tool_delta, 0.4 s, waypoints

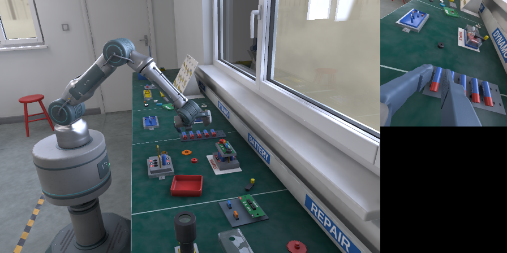R -48 567 1319, -9 64 76, 99 -3 15, 24. Base. Camera 629, -2 39 92, 100 5 0

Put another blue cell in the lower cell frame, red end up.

R472497524500500500500 B500500500
